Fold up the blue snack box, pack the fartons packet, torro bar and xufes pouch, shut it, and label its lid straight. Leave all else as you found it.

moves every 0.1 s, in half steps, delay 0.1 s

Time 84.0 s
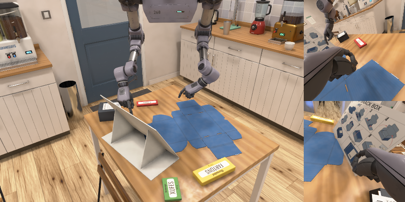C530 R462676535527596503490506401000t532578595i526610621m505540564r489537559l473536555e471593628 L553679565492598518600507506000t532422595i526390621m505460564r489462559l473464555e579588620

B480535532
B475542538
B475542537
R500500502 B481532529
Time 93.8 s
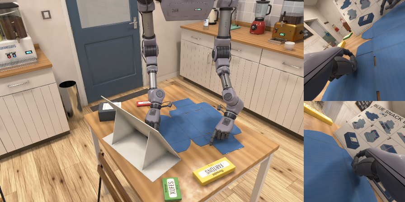C530 R496698500494597476475476406000t532578595i526610621m505540564r489537559l473536555e494607596 L582701483488598486563519575000t532422595i526391621m505460564r489462559l473464555e599608570

Li499510503
Ri500499500
Ri500501500 Li499509503
hold
hold
Ri500499501
Li499509502
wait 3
Ri500501500
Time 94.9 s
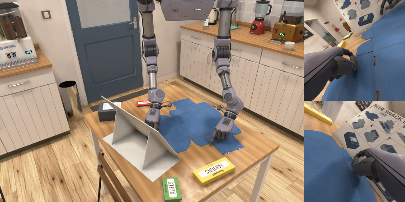C530 R496698500494597476475476406000t532578595i526610622m505540564r489537559l473536555e494607596 L582701483488598486563519575000t532422595i526390621m505460564r489462559l473464555e599608570

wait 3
Ri500501499
Ri500502499
R500502500i500501499 L506506509i499508503
R498502500 L510506514
L514506517
R496502501 L515506519
R496502499 L515506519
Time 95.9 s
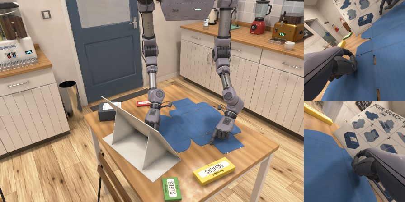C530 R495698500494597476475476406000t532578595i526610621m505540564r489537559l473536555e494607596 L583701485488598486563519575000t532422595i527389621m505460564r489462559l473464555e599608571

R496502499 L515506519i499511504
R494504499 L515506519
L517506519i499512504
R496502499 L517506519i499511504
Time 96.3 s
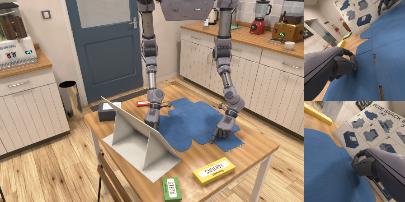C530 R495698500494597476475475406000t532578595i526610621m505540564r489537559l473536555e493607596 L585701488488598486563519575000t532422595i527388621m505460564r489462559l473464555e601608574

R496502499 L515506519
L515506519
R494504501i500501500 L515506519i499511504
L514506515
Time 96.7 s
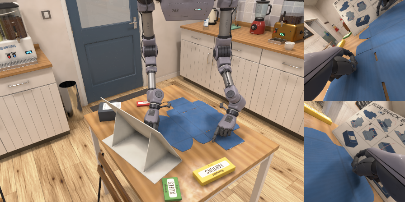C530 R494698500494597476475475406000t532578595i526610621m505540564r489537559l473536555e493607596 L587701490488598486563519575000t532422595i527387621m505460564r489462559l473464555e602608577

R498502500
R500502500 Li499511503
L504506507
Li499512503
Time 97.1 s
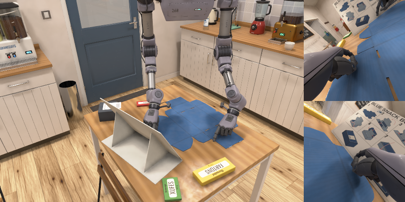C530 R494698500494597476475475406000t532578595i526610621m505540564r489537559l473536555e492607596 L588701491488598486563519575000t532422595i527388621m505460564r489462559l473464555e603609578

Li499514503
hold
Ri500500501 Li499514504
hold
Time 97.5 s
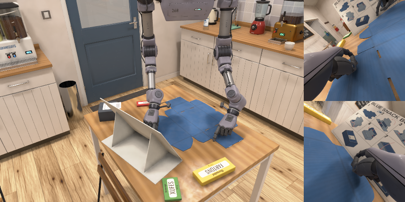C530 R494698499494597476475475406000t532578595i526610621m505540564r489537559l473536555e492607596 L588701491488598486563519575000t532422595i526390621m505460564r489462559l473464555e603609578

hold
R498502500 L510506514i499514504
Ri500501499 L513506522i499513504
R496504501 L517506527
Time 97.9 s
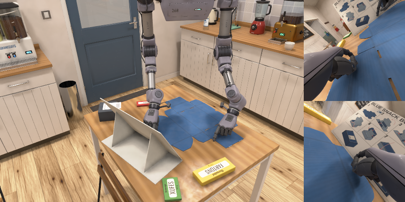C530 R494698499494597476475475406000t532578595i526610622m505540564r489537559l473536555e492607596 L588701492488598485563519575000t532422595i526390621m505460564r489462559l473464555e603609578

Ri500502499 L516506525
R496504501i500502499 L516506525
R496502501 L516506525
R494502501i500500499 L516506525i499513504
